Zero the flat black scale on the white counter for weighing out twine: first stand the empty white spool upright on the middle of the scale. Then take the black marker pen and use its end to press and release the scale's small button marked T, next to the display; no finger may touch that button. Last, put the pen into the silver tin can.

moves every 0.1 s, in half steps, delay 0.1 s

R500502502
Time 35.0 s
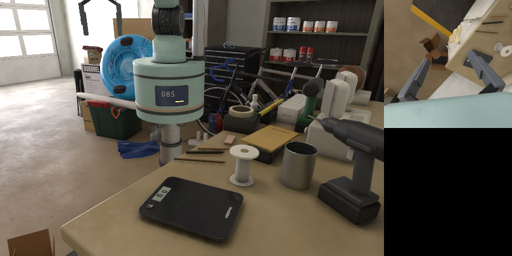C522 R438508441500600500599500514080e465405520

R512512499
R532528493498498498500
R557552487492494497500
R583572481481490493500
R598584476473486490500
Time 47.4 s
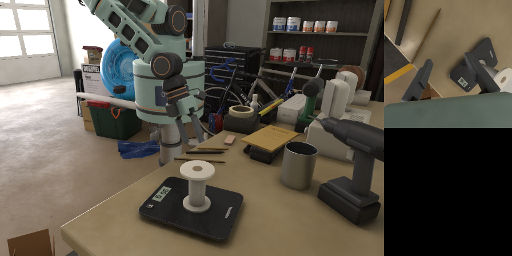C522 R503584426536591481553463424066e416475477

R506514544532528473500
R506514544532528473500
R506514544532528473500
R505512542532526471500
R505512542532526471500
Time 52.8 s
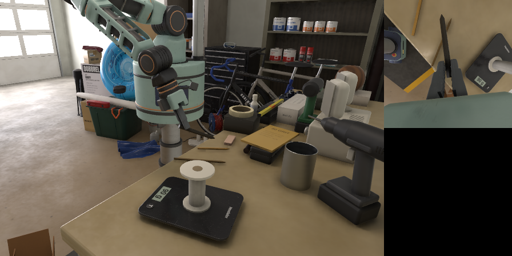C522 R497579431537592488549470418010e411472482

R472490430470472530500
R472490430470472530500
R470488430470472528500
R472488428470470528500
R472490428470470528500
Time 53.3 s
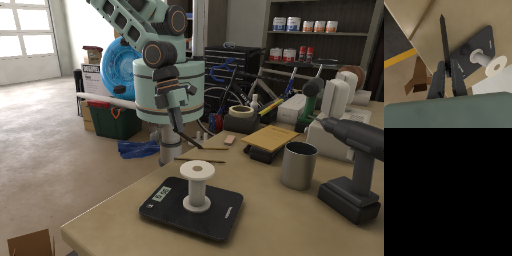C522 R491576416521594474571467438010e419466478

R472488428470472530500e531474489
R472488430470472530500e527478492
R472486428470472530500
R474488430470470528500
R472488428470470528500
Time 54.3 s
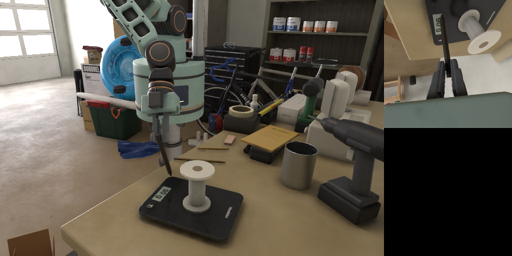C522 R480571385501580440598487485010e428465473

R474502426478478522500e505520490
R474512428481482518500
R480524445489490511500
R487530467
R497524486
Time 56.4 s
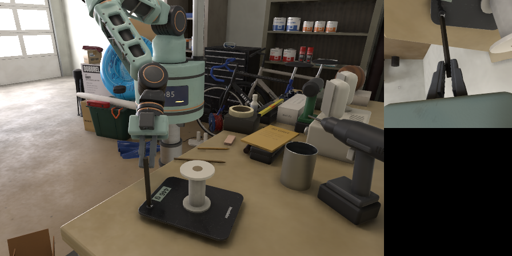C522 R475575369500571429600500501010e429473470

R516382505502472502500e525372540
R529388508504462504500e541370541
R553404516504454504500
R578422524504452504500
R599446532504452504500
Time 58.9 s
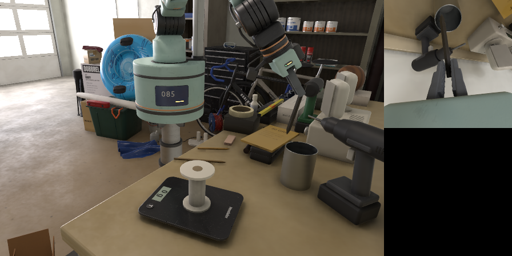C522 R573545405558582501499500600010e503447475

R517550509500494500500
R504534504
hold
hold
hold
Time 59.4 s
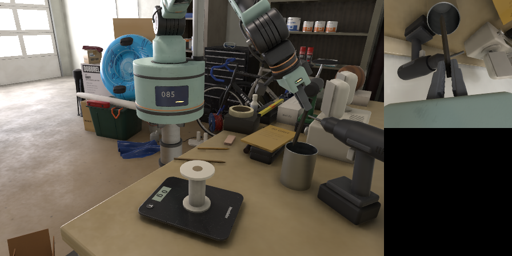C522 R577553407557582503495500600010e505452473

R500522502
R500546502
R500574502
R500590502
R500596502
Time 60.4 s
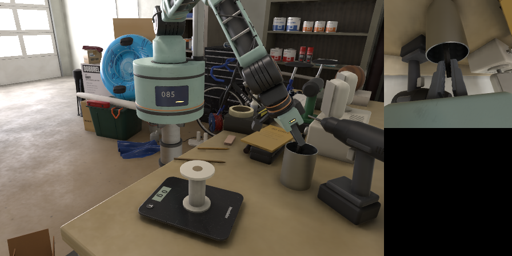C522 R577580407557582503495500600010e505469465

Re506504500
R500512502
hold
hold
R500502500500500500515
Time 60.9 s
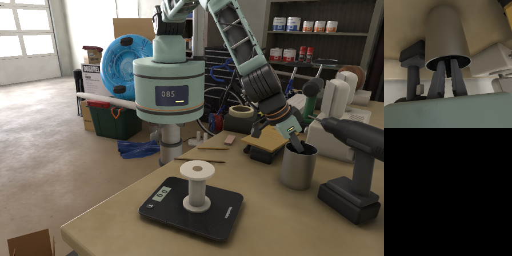C522 R577582407558582503495500600010e506471464

hold
hold
hold
hold
R498500502
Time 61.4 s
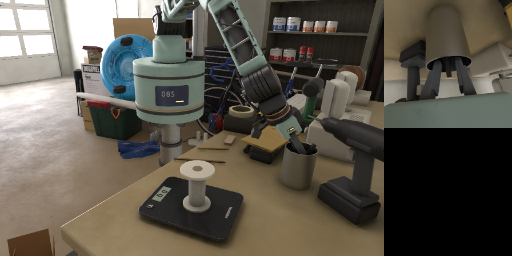C522 R577583407557582503495500600026e506472464

hold
hold
hold
R490480501
R478456500
R462420503
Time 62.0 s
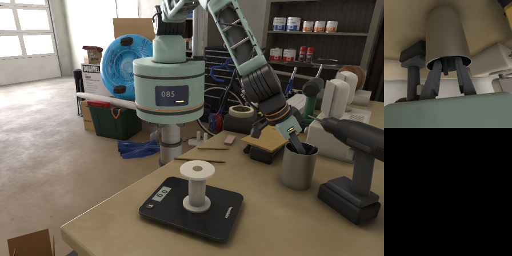C522 R576582406557582503495500600026e505469465

R452398504
R452388500
R454386500
R460390501e479410542
R466402503
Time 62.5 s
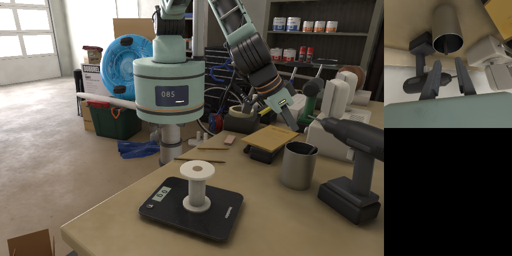C522 R567560406557582503495500600026e498451470

R474424500
R482444497
R488466499
hold
R498496502
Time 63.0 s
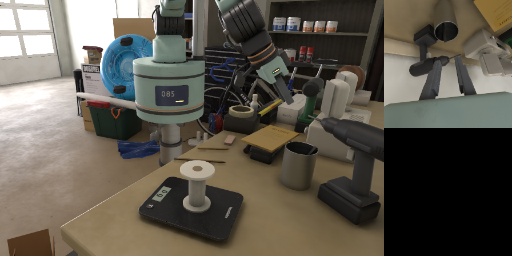C522 R562546406557582503495500600026e496444474

hold
hold
hold
hold
hold
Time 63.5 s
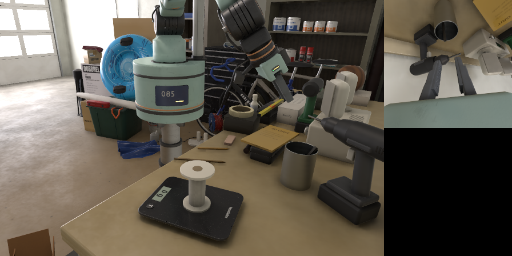C522 R562546406557582503495500600026e496444474

hold
hold
hold
R500500502
hold
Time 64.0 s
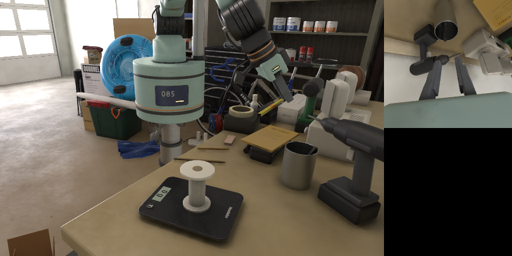C522 R562546406557582503495500600026e496444474

done
